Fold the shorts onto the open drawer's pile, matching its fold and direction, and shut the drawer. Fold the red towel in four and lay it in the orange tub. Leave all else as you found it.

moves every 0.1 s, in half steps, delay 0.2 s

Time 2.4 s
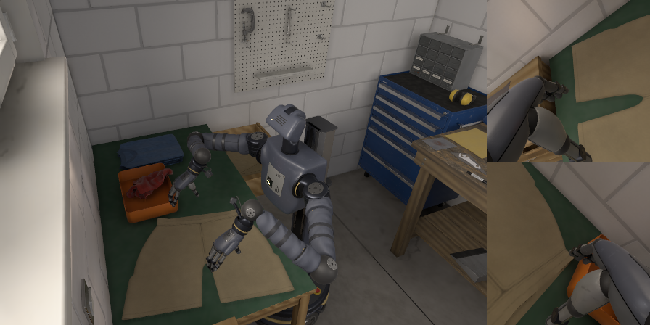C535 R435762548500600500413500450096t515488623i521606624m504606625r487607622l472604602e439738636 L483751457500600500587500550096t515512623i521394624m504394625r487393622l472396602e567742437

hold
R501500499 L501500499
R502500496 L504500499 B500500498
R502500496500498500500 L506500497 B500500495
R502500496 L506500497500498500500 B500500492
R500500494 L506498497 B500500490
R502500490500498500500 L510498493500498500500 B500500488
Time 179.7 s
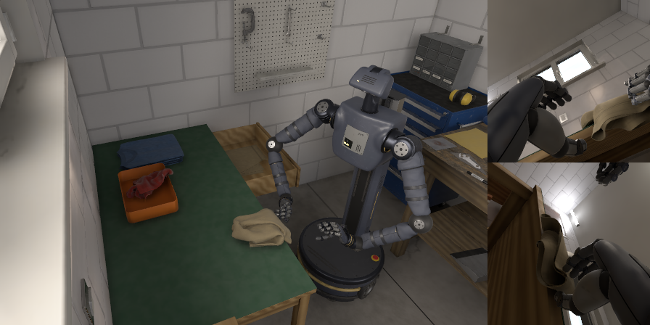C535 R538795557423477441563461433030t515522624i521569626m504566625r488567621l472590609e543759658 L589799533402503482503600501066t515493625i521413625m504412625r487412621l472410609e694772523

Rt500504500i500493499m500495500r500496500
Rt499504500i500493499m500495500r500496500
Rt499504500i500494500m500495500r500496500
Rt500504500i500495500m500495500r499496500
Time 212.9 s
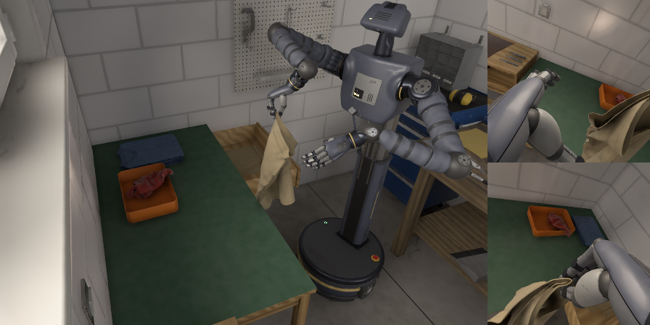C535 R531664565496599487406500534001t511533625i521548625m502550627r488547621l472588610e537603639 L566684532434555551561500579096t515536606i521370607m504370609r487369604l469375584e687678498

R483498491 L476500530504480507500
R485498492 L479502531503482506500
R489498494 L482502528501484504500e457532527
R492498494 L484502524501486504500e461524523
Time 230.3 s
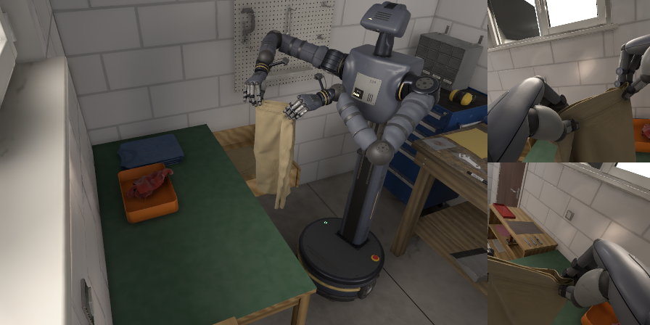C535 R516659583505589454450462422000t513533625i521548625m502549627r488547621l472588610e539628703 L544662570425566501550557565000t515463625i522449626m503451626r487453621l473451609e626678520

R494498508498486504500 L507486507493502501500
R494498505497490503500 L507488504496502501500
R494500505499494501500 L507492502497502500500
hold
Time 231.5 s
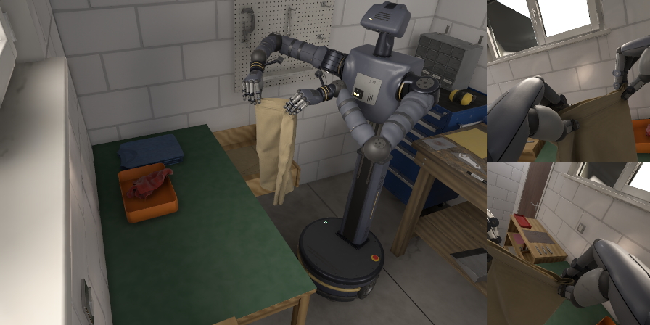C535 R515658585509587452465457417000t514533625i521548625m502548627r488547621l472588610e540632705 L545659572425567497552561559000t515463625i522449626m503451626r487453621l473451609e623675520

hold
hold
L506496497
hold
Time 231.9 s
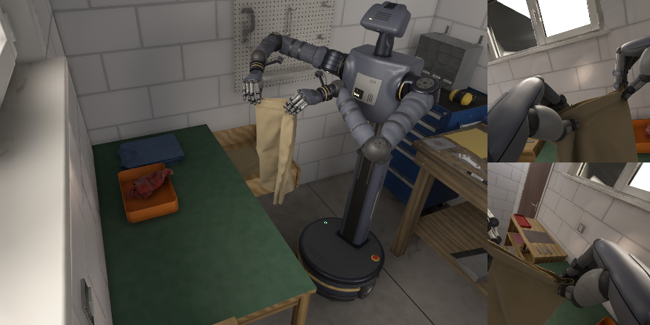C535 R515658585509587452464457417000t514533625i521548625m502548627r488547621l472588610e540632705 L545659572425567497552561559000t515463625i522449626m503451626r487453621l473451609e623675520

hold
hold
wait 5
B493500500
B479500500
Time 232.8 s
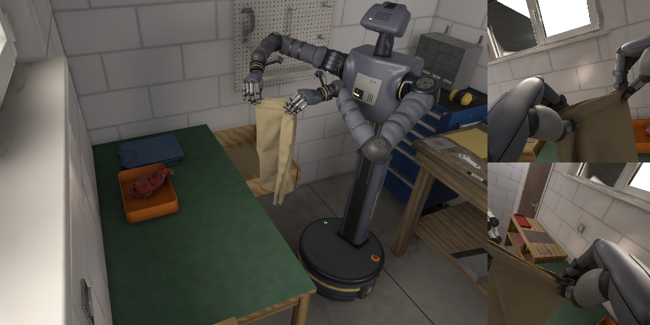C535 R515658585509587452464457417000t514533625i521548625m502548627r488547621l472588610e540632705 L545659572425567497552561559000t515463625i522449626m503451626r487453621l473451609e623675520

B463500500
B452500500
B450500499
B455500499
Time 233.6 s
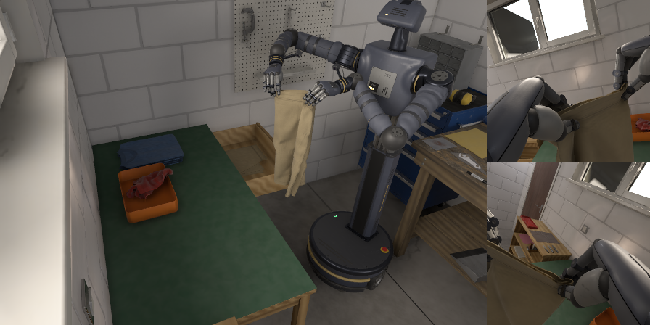C535 R538656604508587451465456417000t514533625i521548625m502548627r488547621l472588610e560632722 L568657591425566496552562559000t515463625i522449626m503451626r487453621l473451609e644675537

B499500501
B496500500
B495500500
B494500500
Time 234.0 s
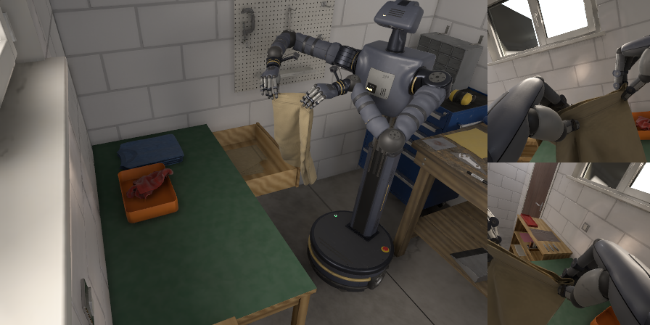C535 R534659601509587452464458417000t514533625i521548625m502548627r488547621l472588610e561632722 L564660588426567497552561560000t515463625i522449626m503451626r487453621l473451609e644675538

B494500500
B494500500
B493500500
B492500500
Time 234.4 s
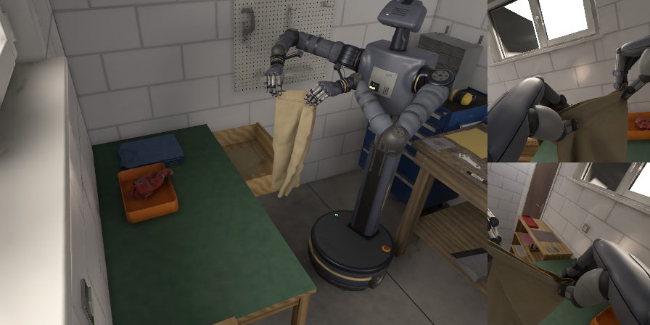C535 R538658604508587451465457417000t514533625i521548625m502548627r488547621l472588610e563632724 L568658591425566497552562559000t515463625i522449626m503451626r487453621l473451609e646675539

B491500500
B490500500
B490500500
B490500500
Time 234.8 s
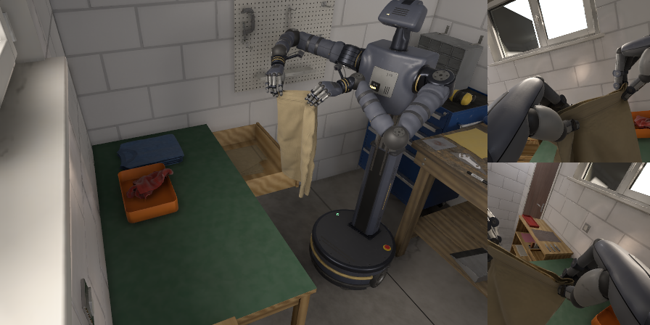C535 R540658606509587452464457417000t514533625i521548625m502548627r488547621l472588610e565632726 L570659593425566497552561559000t515463625i522449626m503451626r487453621l473451609e649675541

B490500500
B489500500
B489500500
B489500500
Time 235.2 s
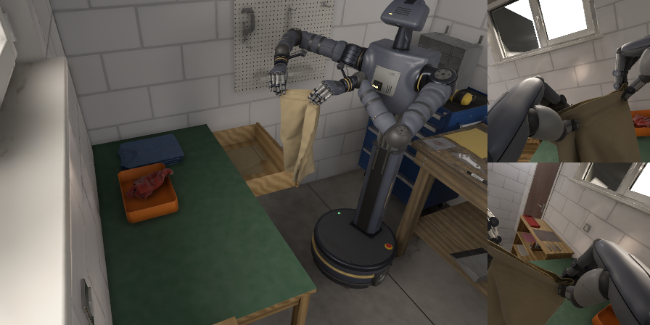C535 R543658608509587452464457417000t514533625i521548625m502548627r488547621l472588610e569632729 L573659596425567497552561559000t515463625i522449626m503451626r487453621l473451609e652675544

B489500500
B489500500
B489500500
B490500500
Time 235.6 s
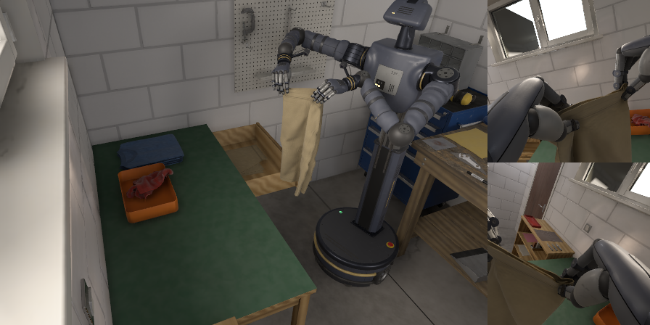C535 R547658612509587451465457417000t514533625i521548625m502548627r488547621l472588610e572632732 L577659599425566497552561559000t515463625i522449626m503451626r487453621l473451609e656675547

B490500500
B490500500
B490500500
B491500500
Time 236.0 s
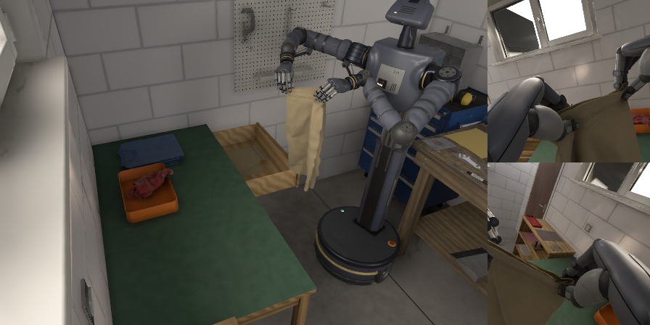C535 R551658614509587452465457417000t514533625i521548625m502548627r488547621l472588610e576632735 L581659602425566497552561559000t515463625i522449626m503451626r487453621l473451609e659675550

B492500500
B493500500
B494500500
B494500500
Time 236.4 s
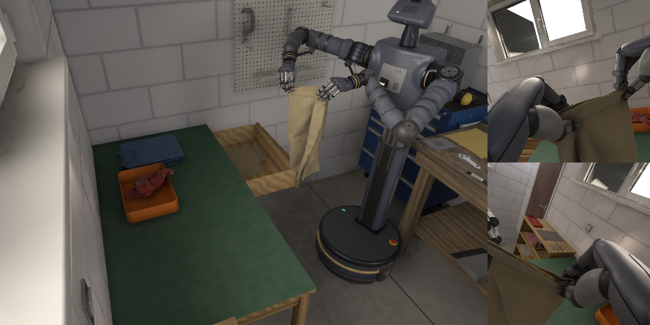C535 R554658617509587451465457417000t514533625i521548625m502548627r488547621l472588610e579632737 L584659604425566497552561559000t515463625i522449626m503451626r487453621l473451609e662675552

B495500500
B496500500
B497500500
hold
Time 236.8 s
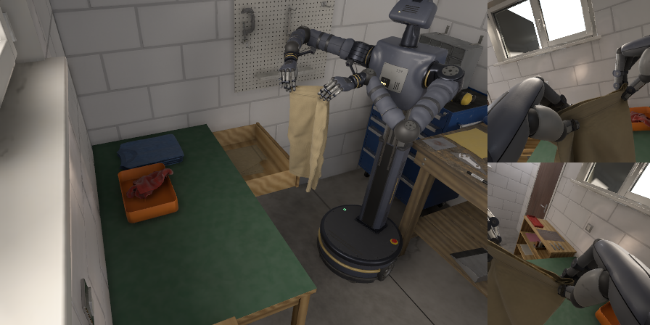C535 R555658618509587452464457417000t514533625i521548625m502548627r488547621l472588610e581632739 L586659606425566497552561559000t515463625i522449626m503451626r487453621l473451609e664675554

B499500500
hold
hold
hold
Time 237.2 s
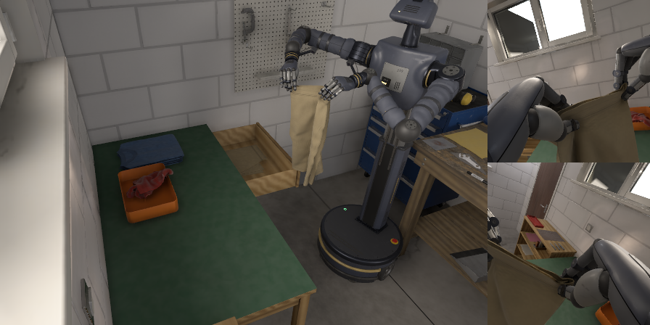C535 R556658619509587451464457417000t514533625i521548625m502548627r488547621l472588610e581632739 L586659606425566497552561559000t515463625i522449626m503451626r487453621l473451609e665675554

R501498501500500500500 L503500500500500500500
hold
L503498500
hold
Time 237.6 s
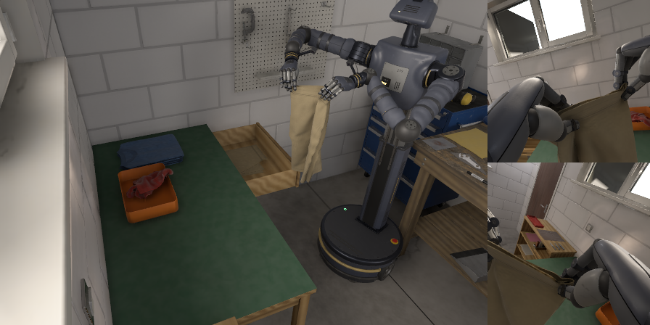C535 R556658619509587451464457417000t514533625i521548625m502548627r488547621l472588610e581632739 L586659606425567496552561559000t515463625i522449626m503451626r487453621l473451609e665675555

hold
L503498497
hold
R500500500
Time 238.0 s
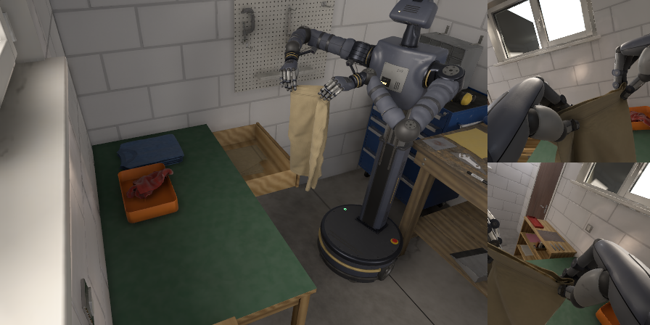C535 R556658619509587451464457417000t514533625i521548625m502548627r488547621l472588610e581632739 L586659607426567496552561559000t515463625i522449626m503451626r487453621l473451609e664675555

hold
hold
R501498501500500500500 L500500500
hold
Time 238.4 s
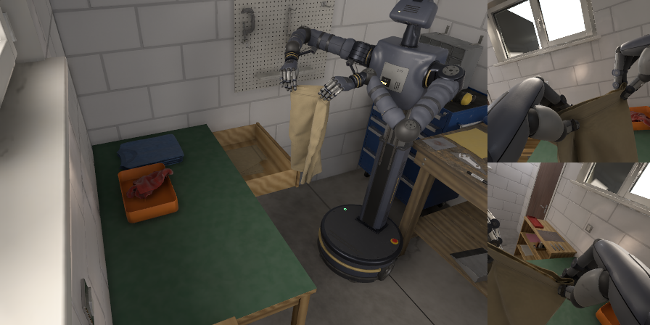C535 R556658619509587451464457417000t514533625i521548625m502548627r488547621l472588610e581632739 L586659606426567496552561559000t515463625i522449626m503451626r487453621l473451609e664675555

L503498500
R501500499
hold
B500500499
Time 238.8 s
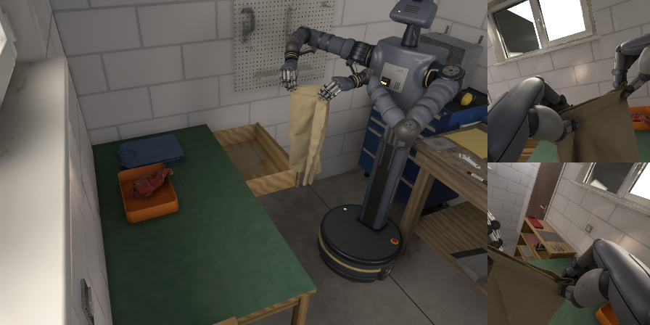C535 R556657619509587451464457417000t514533625i521548625m502548627r488547621l472588610e582632740 L586659607426567497552561559000t515463625i522449626m503451626r487453621l473451609e664675555

B500500494
B500500484
B500500472
R500500506 L501498504 B500500461
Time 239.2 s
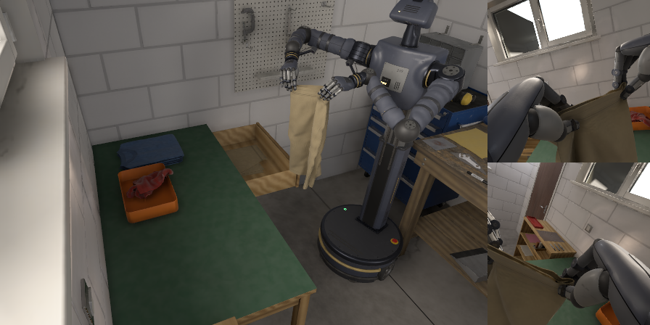C535 R556657619509587451464457417000t514533625i521548625m502548627r488547621l472588610e582632740 L586659607425567497552561559000t515463625i522449626m503451626r487453621l473451609e664675555

B500500451
R500500506 L501498504 B500500443
B500500436
R501498501 B500500430
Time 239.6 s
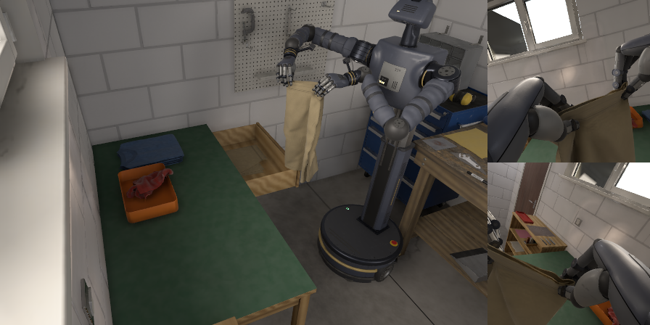C535 R553658635504587450455457422000t514533625i521548625m502548627r488547621l472588610e591632752 L581659619426567505558561553000t515463625i522449626m503451626r487453621l473451609e653675559

R501498501 L504498502 B500500424
B500500421
B500500419
B500500419
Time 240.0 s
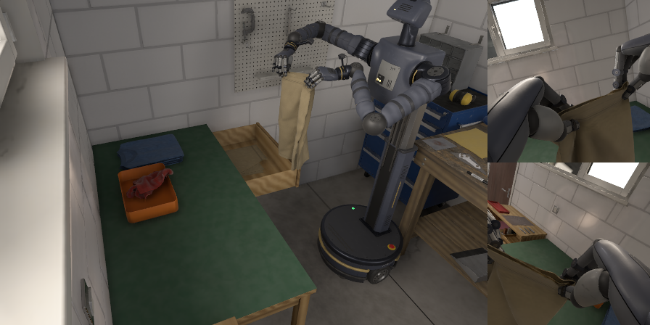C535 R550657665493587451440457432000t514533625i521548625m502548627r488547621l472588610e612632772 L575659644428567520568561540000t515463625i522449626m503451626r487453621l473451609e633675571

B500500420
B500500423
B500500428
B500500434
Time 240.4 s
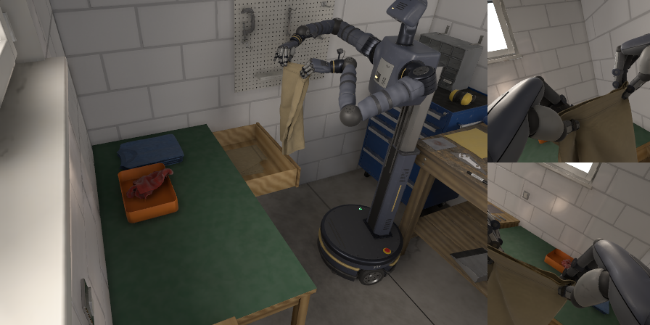C535 R556658701482587453426457448000t514533625i521548625m502548627r488547621l472588610e641632789 L574659674435567536576561523000t515463625i522449626m503451626r487453621l473451609e614675589

B500500441
B500500449
B500500458
L500498494 B500500468
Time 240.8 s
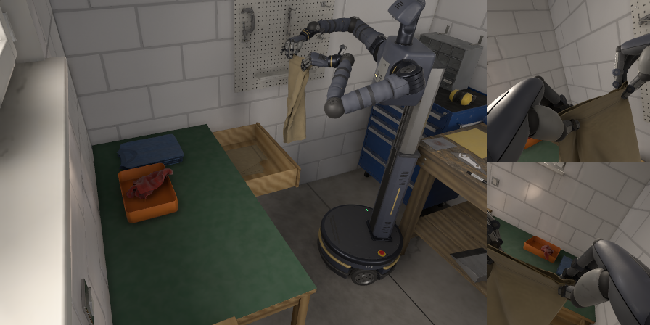C535 R567657728473587458417457464000t514533625i521548625m502548627r488547621l472588610e668632798 L580659699443567548579561508000t515463625i522449626m503451626r487453621l473451609e601675607

R499500496 B500500479
B500500491
R497500494 L499498493
hold
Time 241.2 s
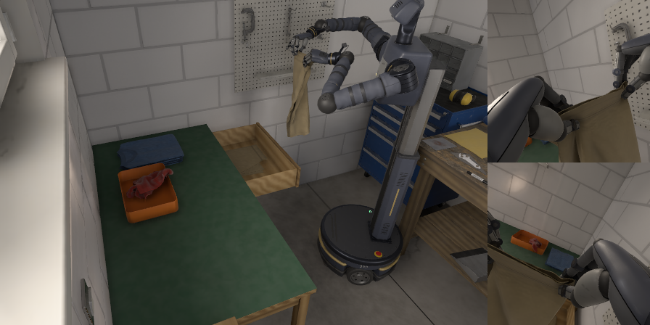C535 R574657741469586461414457473000t514533625i521548625m502548627r488547621l472588610e682632800 L584659710449567554579561500000t515463625i522449626m503451626r487453621l473451609e596675617

hold
hold
hold
R501498501 L501500501
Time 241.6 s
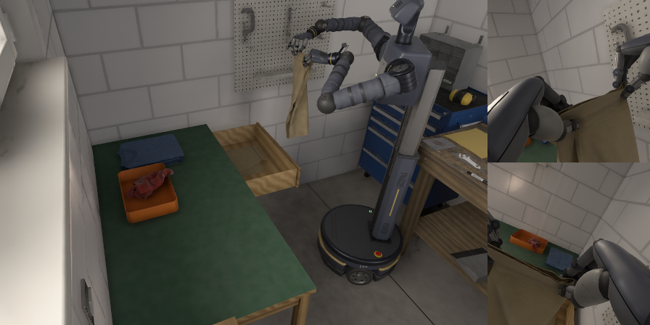C535 R574657740469587461414457473000t514533625i521548625m502548627r488547621l472588610e682632800 L584659710449567554579561499000t515463625i522449626m503451626r487453621l473451609e596675617

R501500499 L501502499
R500508497e500510500 L500508497e500510500
R501520499e500522500 L500518497e500520500
R500532500e500534500 L501530499e499530501
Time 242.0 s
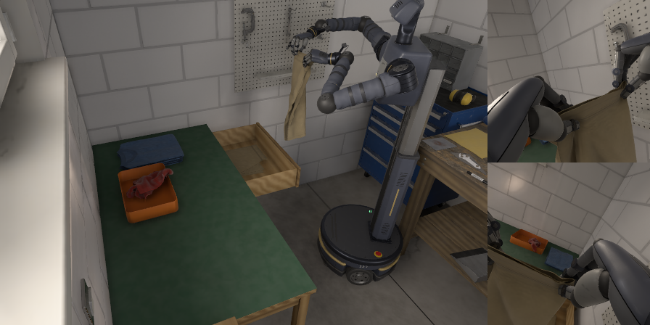C535 R574657741469587461414457473000t514533625i521548625m502548627r488547621l472588610e682632800 L584660710449567554579561499000t515463625i522449626m503451626r487453621l473451609e596676617

R500540500e500540500 L501538499e500540500
R500548500e500546500 L501546499e501548499
R500554500e500548500 L501554499e503550497
R500552500e501546501 L501552499e503548497
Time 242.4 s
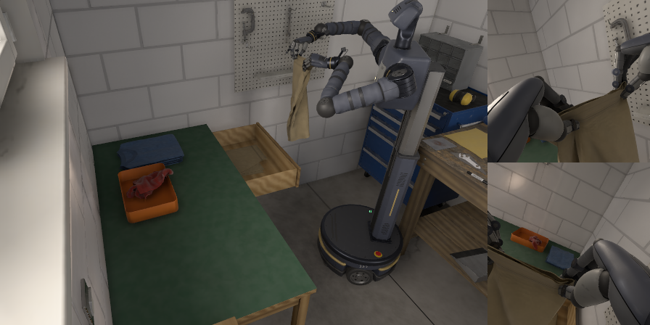C535 R574664741469587461414457473000t514533625i521548625m502548627r488547621l472588610e682638800 L584666710449567554579561499000t515463625i522449626m503451626r487453621l473451609e596682617

R500544500e500542500 L500542497e501542499
R500538500e500540500 L501538499e500540500
R501540499e500542500 L501540499e500540500
R501538499e500542500 L501538499e500540500
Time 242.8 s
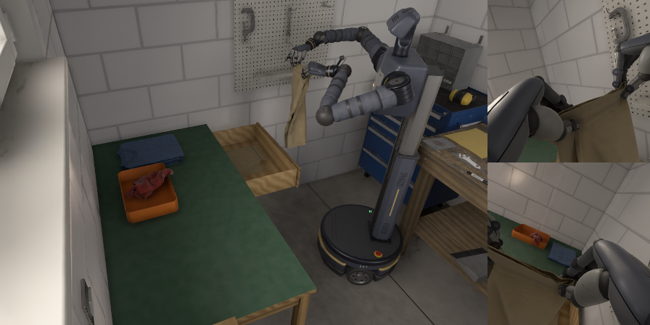C535 R574675741469587461414457473000t514533625i521548625m502548627r488547621l472588610e682648801 L584677710449567554579561500000t515463625i522449626m503451626r487453621l473451609e597692616

R501538501e501540499 L501536499e499538501
R501544501e501542499 L503542497e500544500
R500546500e500546500 L501546499e500546500
R500546500e500546500 L501544499e500546500
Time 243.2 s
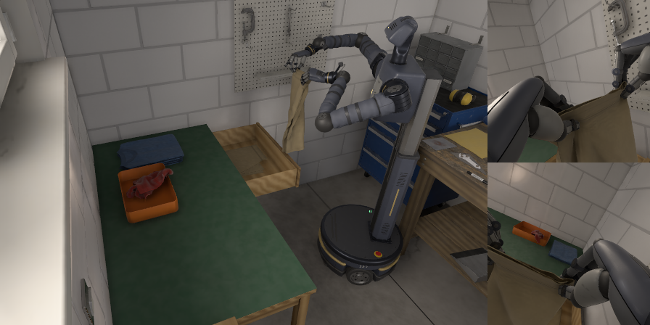C535 R574683741469587461414457473000t513533625i521548625m502548627r488547621l472588610e682657800 L584685710449567554579561500000t515463625i522449626m503451626r487453621l473451609e597701616

R500544500e500546500 L501542499e500544500
R500542500e500544500 L501540499e500542500
R501542499e500542500 L501540499e500542500
R501542499e500542500 L501542499e500542500
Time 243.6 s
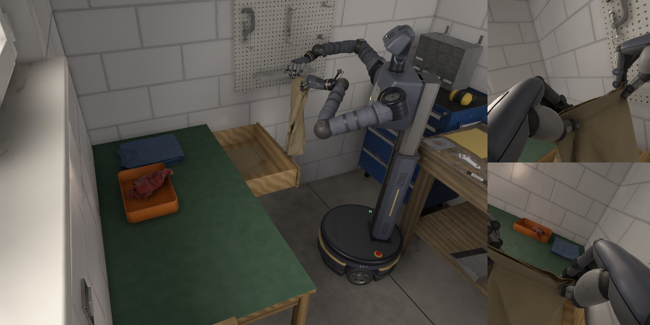C535 R574693741469587461414457473000t514533625i521548625m502548627r488547621l472588610e682666800 L584695710449567554579561499000t515463625i522449626m503451626r487453621l473451609e597711616

R500542500e500544500 L501542499e500542500
R500540500e500544500 L500540497e500542500
R500542500e500544500 L500540497e500542500
R500542500e500542500 L501540499e500542500
